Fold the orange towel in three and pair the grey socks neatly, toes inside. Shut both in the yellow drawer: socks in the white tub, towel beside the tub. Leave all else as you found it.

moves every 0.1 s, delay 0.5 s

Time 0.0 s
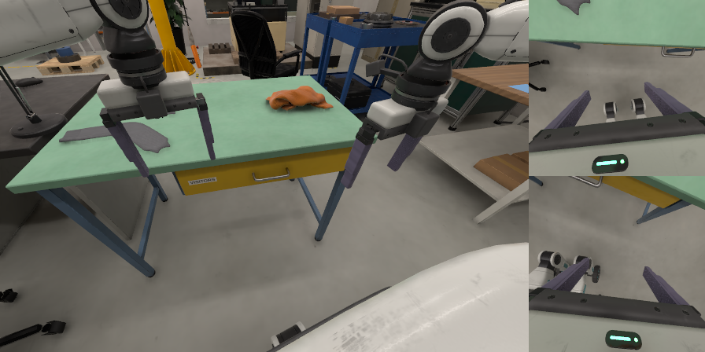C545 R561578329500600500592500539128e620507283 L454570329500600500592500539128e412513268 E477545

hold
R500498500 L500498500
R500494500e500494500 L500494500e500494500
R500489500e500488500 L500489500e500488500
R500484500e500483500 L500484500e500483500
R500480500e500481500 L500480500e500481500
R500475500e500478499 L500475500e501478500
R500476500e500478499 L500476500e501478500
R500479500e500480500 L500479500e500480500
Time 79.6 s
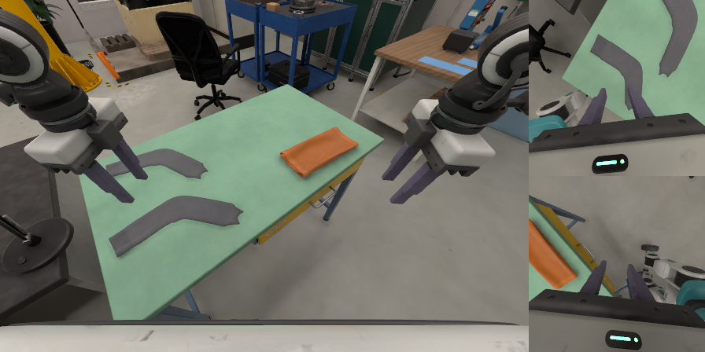C552 R569586310500600500491500400050e627521262 L430586310500600500509500600050e372534265 E500552

B515501566
B514501561
B512501556
B511500550
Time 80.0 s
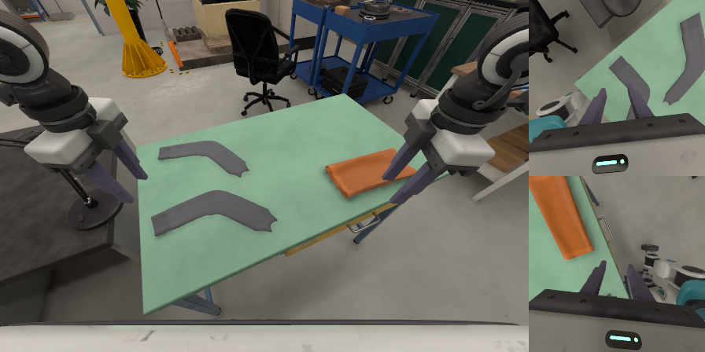C552 R569586310500600500491500400050e628521262 L430586310500600500509500600050e372534265 E500552

B510500544
L501500500 B508500537
B506500530
B505500522
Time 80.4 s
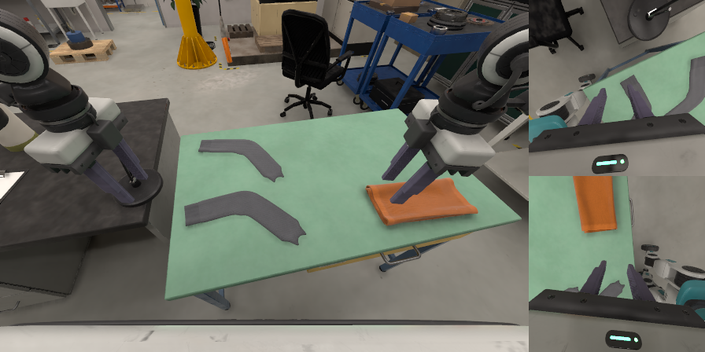C552 R569586310500600500491500400050e628521262 L430586310500600500509500600050e372534265 E500552

R501500499 L501500500 B504500515
B502500507
hold
hold
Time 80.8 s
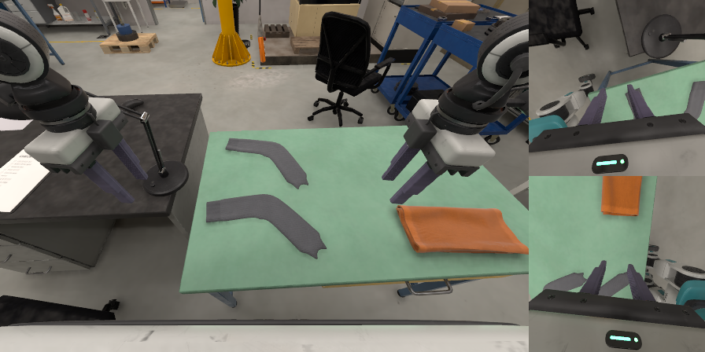C552 R569586310500600500491500400050e627521262 L430586310500600500509500600050e372534265 E500552

R494507507500497500500 L508507517503509502500
R488514515501495500500 L516514536506518504500
R486517518501494500500 L520517543507521504500
R486517517501494500500 L520516542508521504500
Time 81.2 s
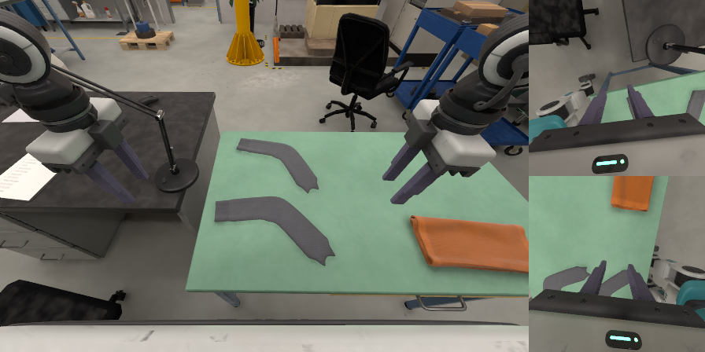C552 R570586310500600500491501400050e628521262 L430586310500600500509500600050e372534265 E500552

R486516516501494500500 L519516541509521505500
R486516517501494501500 L520516541509521504500
R486516517501494501500 L520515542509521504500e519503518
R487516517501494500500 L520515542509521504500e518503516
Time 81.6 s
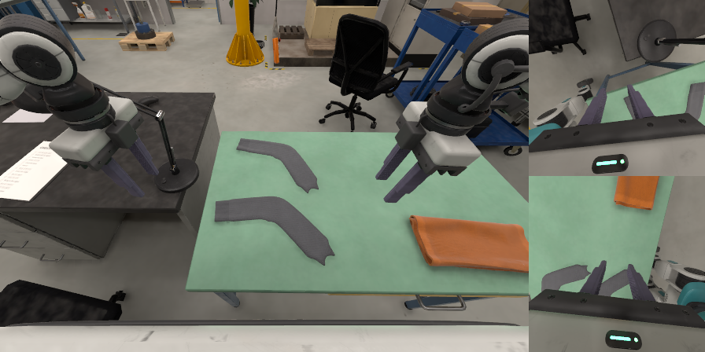C552 R567589313500600501495501400050e626521266 L433589318497600504523497597050e376536272 E500552

R486516516501494500500 L520515542509521504500e520506516
R486516516501494500500 L521516542508521504500e519507514
R486515517501494500500 L521515542508521504500e521507514
R486516517501494501500 L521515542509521504500e521507513
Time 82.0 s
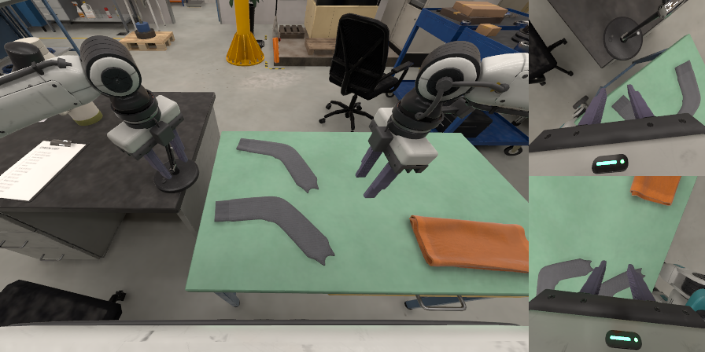C552 R561597321500600502504502400050e620523274 L442596336494598517553489584050e385539282 E500552

R486516517502494501500 L521515541509521504500e521507512
R486516517502494500500 L521515541509521504500e521508511
R486516516501494500500 L521515542509521504500e522508510
R486516517501494501500 L521515541508521504500
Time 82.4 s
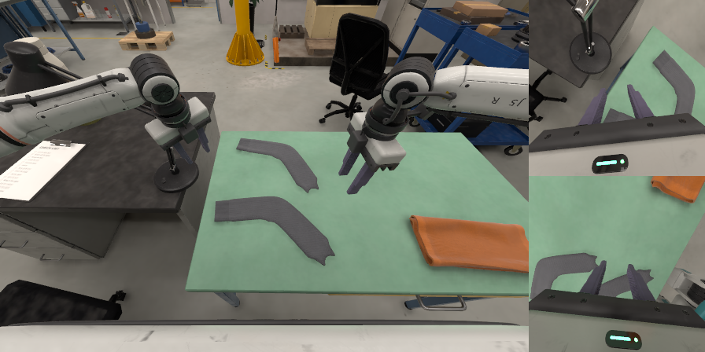C552 R555604328500600503514503401050e614525281 L451603355495595530578485561050e394541289 E500552

R486516517501494501500 L521514541508521504500
R486516517501494500500 L522515541509521504500
R486516517501494500500 L522515541509521504500
R487514516502494500500 L520513538508520504500
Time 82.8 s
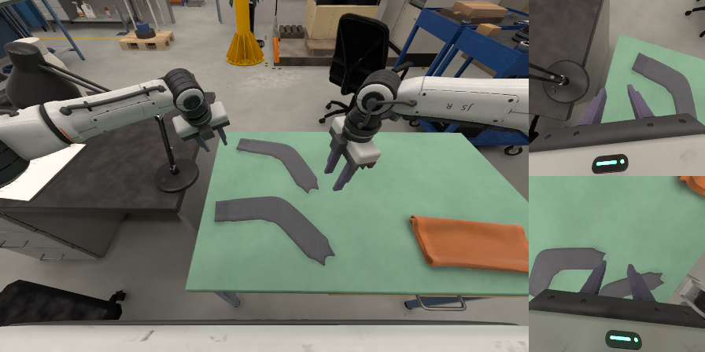C552 R548611336499600504523504403050e607528288 L461610373501591542594485532050e404544295 E500552

R492508509 L512508523506512502500
R498503502 L504502508
L500499502501500500500
hold
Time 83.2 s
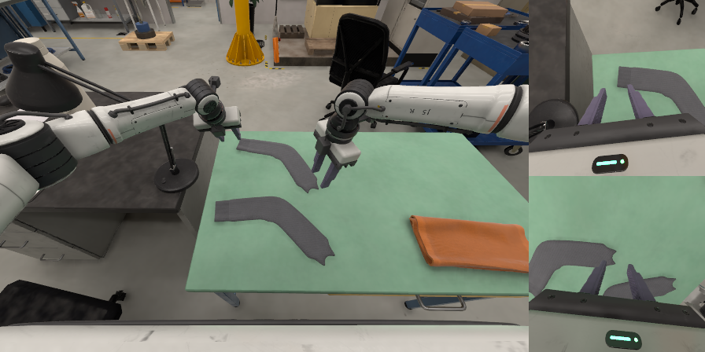C552 R542619343498600504532505405050e599533293 L471617391510586550599489499050e417549299 E500552

R501500500
L500500500
hold
R499499501 L499500500
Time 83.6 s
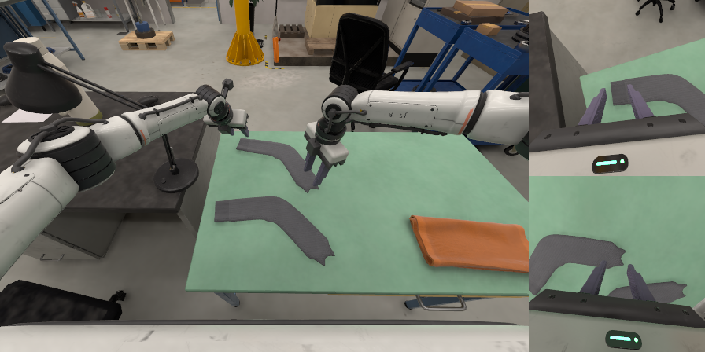C552 R538623347498600506537506407050e594535296 L476621401517582554598494479050e427552301 E500552

hold
hold
hold
R500513500500499500500 L500513500
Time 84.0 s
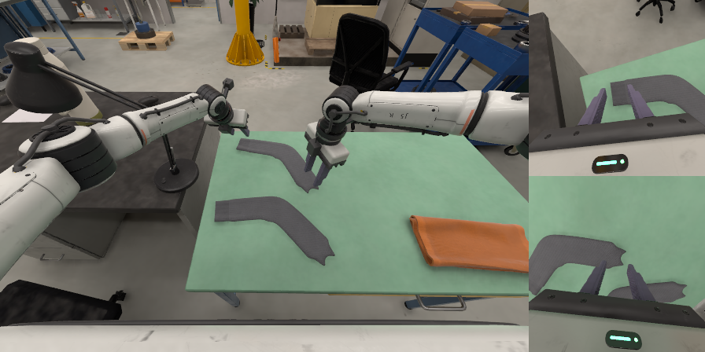C552 R539623347498600506537506407050e595535296 L477621401516582554598494479050e427552301 E500552

R500526500 L500526500
R501530500 L500530501
R501526500 L500525501
R500520499 L500519500
R500513500500500500496 L500513500500500500496
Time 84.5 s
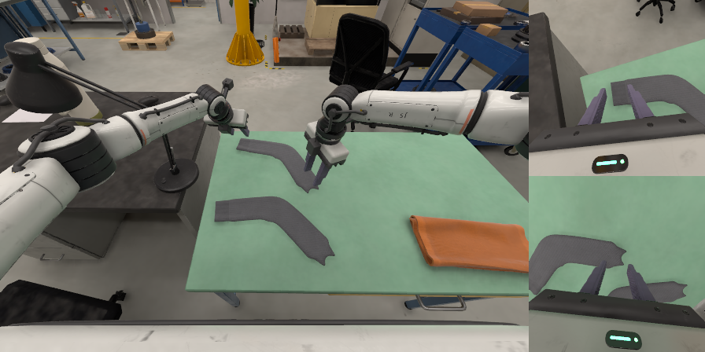C552 R538622348498600506537506407050e594535296 L476621401516582554598494479050e427552301 E500552

R500506501 L501507499
R499501503 L503502499
R498500503 L503500500
R499501503 L504500500500500500496
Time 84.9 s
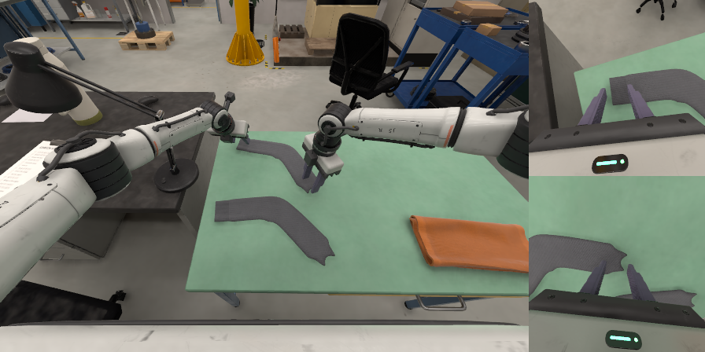C552 R538634347498600506538506407050e593541296 L476632401516582554598494479050e432558300 E500552

R500500503500500500496 L504500500
R499500503 L503500499500500500496
R498500503500500500496
R498500503 L501500500500500500496
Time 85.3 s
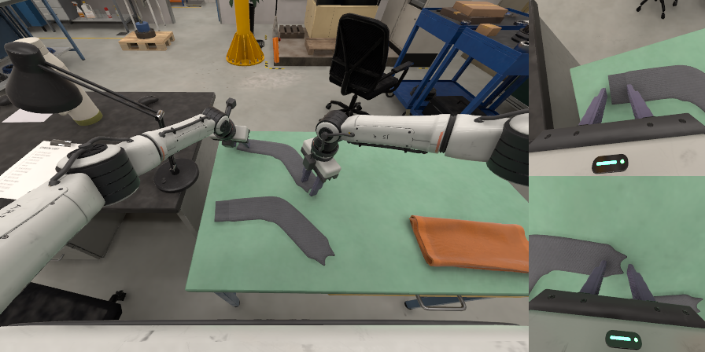C552 R538637348498600505538506408050e591543297 L477636401517582554598494479046e434560299 E500552

R499500502500500500496 L503500500
R500501502 L504500499500500500496
R500501503500500500496 L503500499
R499500503 L502500499500500500496
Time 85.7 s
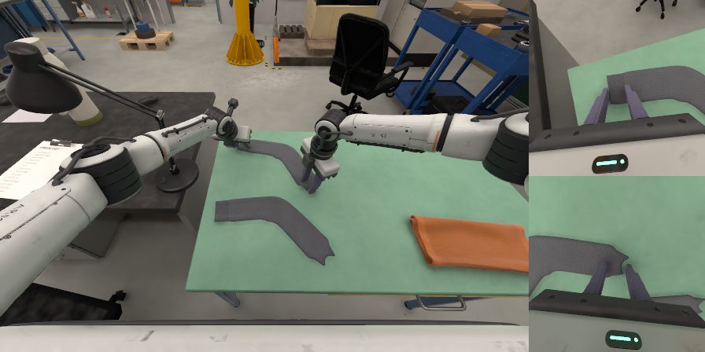C552 R538638349498600505537506407042e590543297 L478636401517582554598494479038e435560299 E500552

R498500503500500500496 L503500499
R498500503 L503500500500500500496
R499501502500500500496 L503500500
R499501502 L503500499500500500496
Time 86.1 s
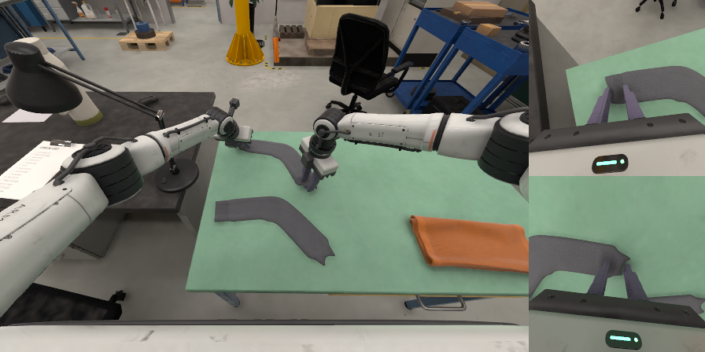C552 R537638350498600505537506407034e589544298 L479636401517582554598494479030e436560300 E500552

R499500502500500500496
L500500500500500500496
R500500500500500500496
L500500500500500500496
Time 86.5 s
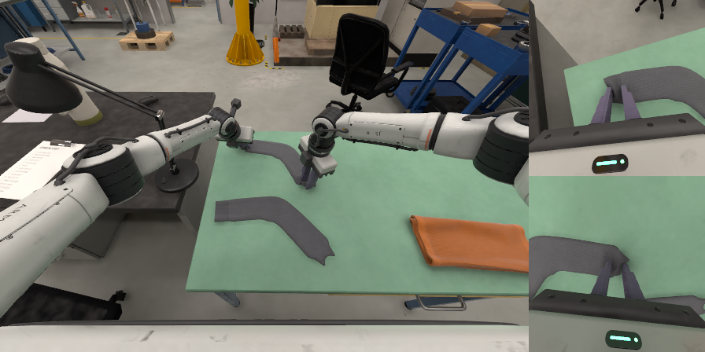C552 R537637352498600505537506407026e588544298 L481636400517582554598494479022e436560300 E500552

R501501500500500500496
L500500500500500500497
R501501500500500500497 L501500500
L501501500500501500497
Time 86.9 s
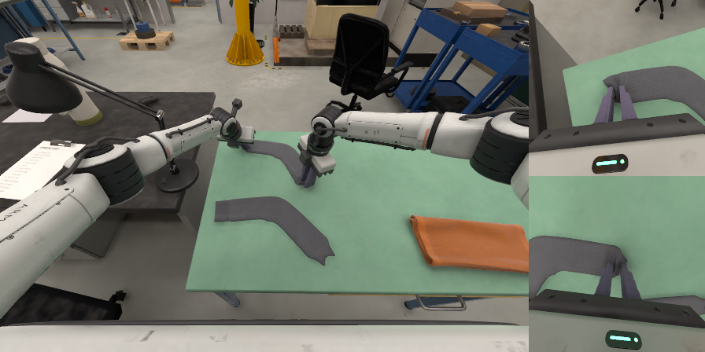C552 R536638352498600505537506407018e587544298 L481636400517582554598494479014e436560300 E500552

R501501500500500500497
hold
hold
hold
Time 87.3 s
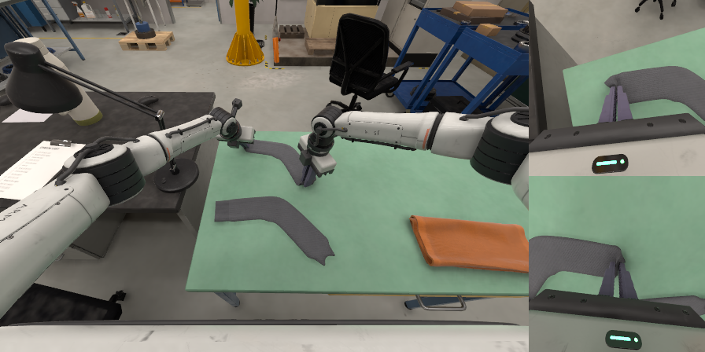C552 R536638352498600506538506408010e587544298 L481636400517582554598494479004e436560300 E500552

L500500500500500500505
R500501499499500500505
hold
R500501500500500500500
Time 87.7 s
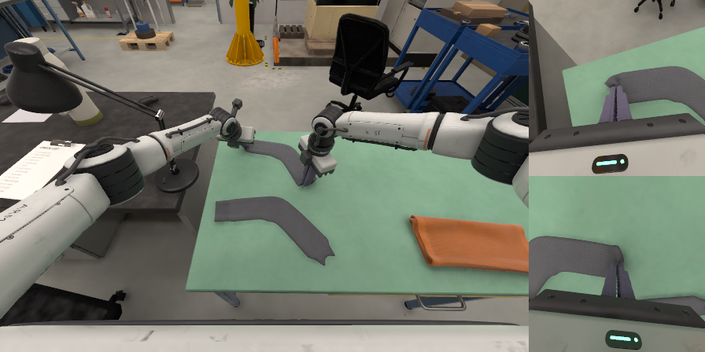C552 R537638352498600506538506408004e588544298 L482636400517582554597494478003e436560300 E500552

R499501500500500500505 L499501501e500496501
Re497497502
hold
hold
hold
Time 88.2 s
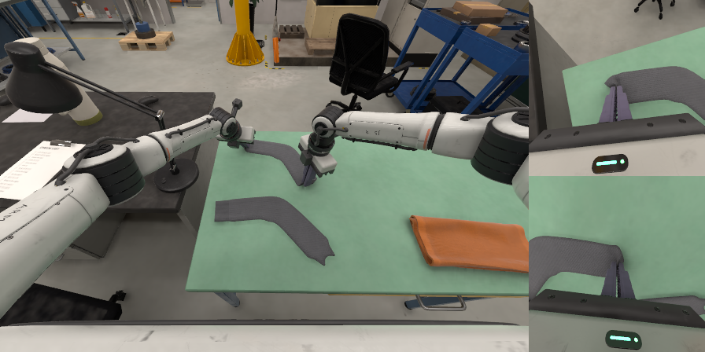C552 R537638352498600505537506407004e588544298 L482636400517582554597494478003e436560300 E500552

hold
hold
hold
hold
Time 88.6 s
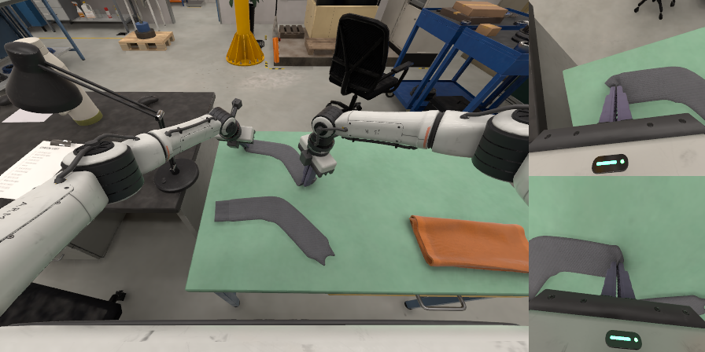C552 R537637352498600505537506407004e587543299 L481636400517582554597494478003e436559300 E500552

R499482494500498500500 L499483492496498500500
R500464488500496500500 L498465483492496500500
R502458483500495500500 L497458477491496501500
R504464480500495500500 L498464471490496501500
R506473477499495500500 L499473464489496500500
R507480473499495500500 L499480458488496500500
R509483470499495500500 L498484454488495501500e482487498
R510484470499495500500 L499485452488495501500e484487498
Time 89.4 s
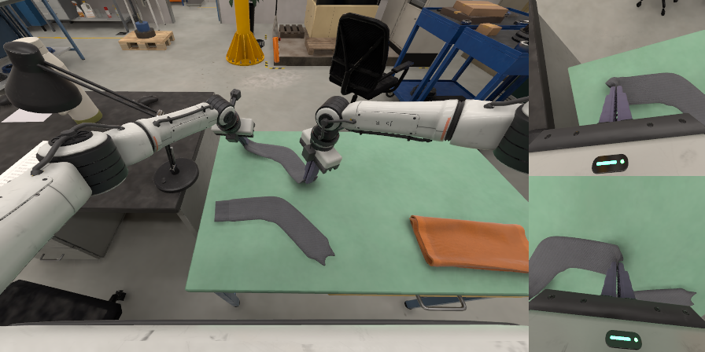C552 R537627349498600506541506409004e591539297 L481626395515586549598493483003e431555301 E500552

R511486469499494500500 L500486451488495501500e485488497
R510487469500494500500 L500487451488495500500e488491498
R508490470500495500500 L498490453488496501500e489494497
R505494471499495500500 L497494456489496501500e489498496
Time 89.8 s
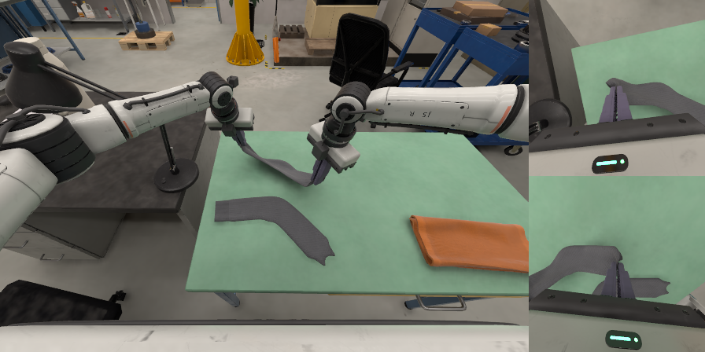C552 R540616337497600506548506412004e600531293 L480615379511593536599492490003e422547301 E500552

R501503472499496500500 L495502462490496500500e489500496
R496511474499496500500 L492511467491497500500
R492517475499497500500 L490517472493497500500
R490520477500497500500 L490521475494497501500
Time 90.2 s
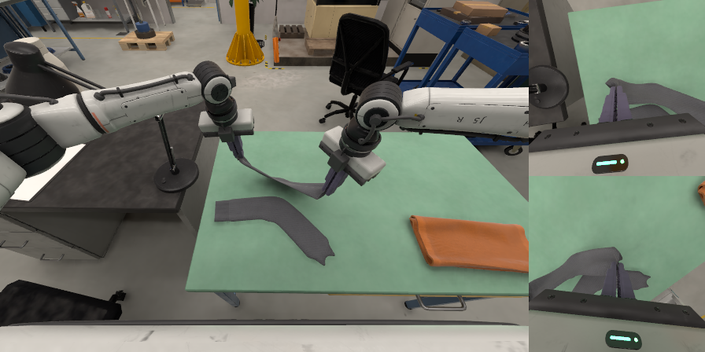C552 R544610324496600506555507417004e610527285 L480610358508598520600492499003e414542300 E500552

R490522478e496506505 L492522478495498501500
R492522480500498500500e494506506 L492522481496499500500
R493522483e494511506 L493522484497499500500
R493522486 L494522486
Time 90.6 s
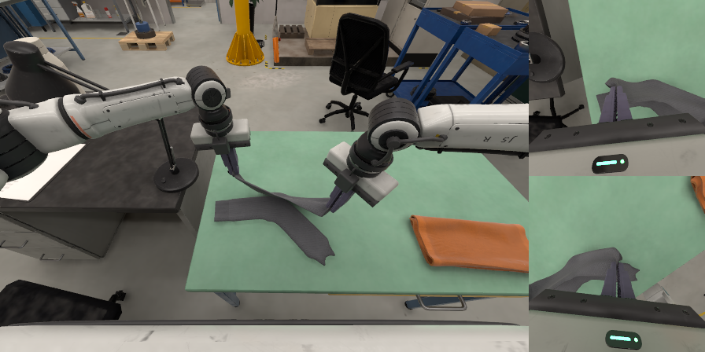C552 R544612312496600505560506420004e615528281 L477611341507599508600493505003e409542298 E500552

R494522488 L494522487
R495522489 L494522488
R495523489 L495523488
R495521489 L496521490
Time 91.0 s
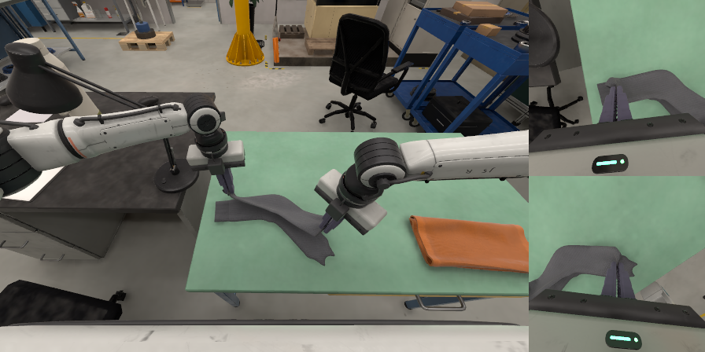C552 R540622302496600505563506422004e613532283 L473622332506600501600494508003e405547295 E500552

R497512493 L497512494
hold
L500501499
R500500500
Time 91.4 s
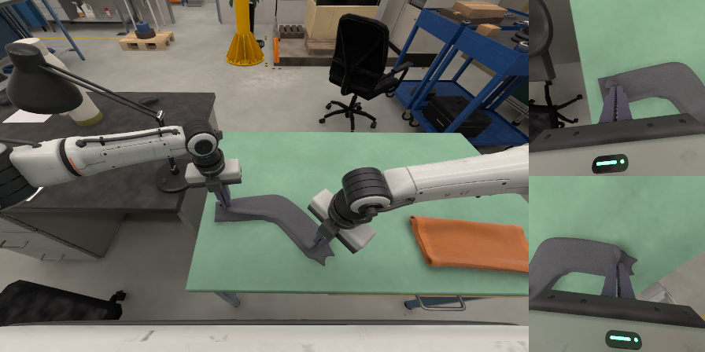C552 R537632297496600505563506422004e610538285 L471632326506600500599494508003e401552292 E500552

hold
hold
R501501500
hold
hold
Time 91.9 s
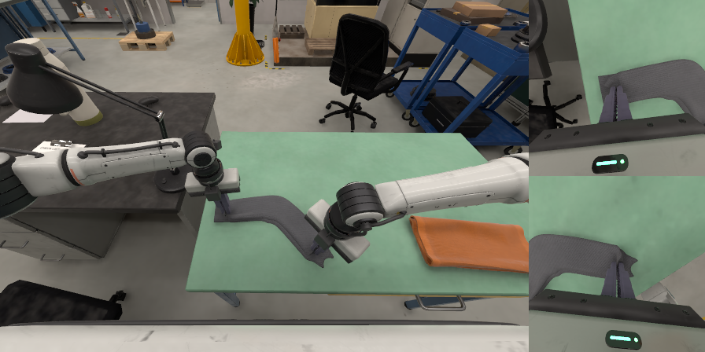C552 R536637294496600505563507422004e609542286 L470637324506600500599494508003e400555290 E500552

hold
R501500499500500500540 L497500500500500499540
R503499497500500500540 L494500500500500499540
R503499495500500500540 L493500500500500499540
R503499495501500501540 L494500500500500499540
R503499496501500501535 L494500500500500499540
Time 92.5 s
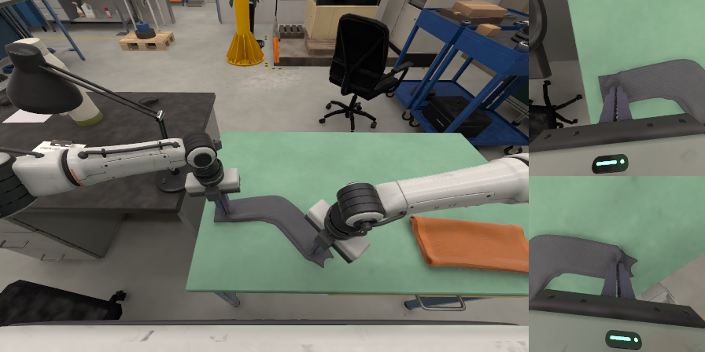C552 R536637294496600505563507422004e609542286 L470637324506600500599494508003e400555290 E500552

R504499496 L495499500500500499536
R503499496 L494499500
R503500496 L495500500500500499500
R502504498501500500500 L497504500
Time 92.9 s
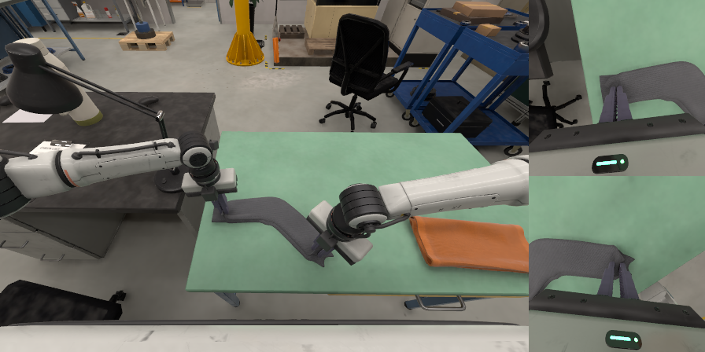C552 R537637293496600505563507422023e610542285 L468636324507600500599493508003e398555289 E500552

R501507499501500500496 L499507500500500500496
R500505501 L501505500
R499502502 L502502500
R498501503 L503502500500500500496
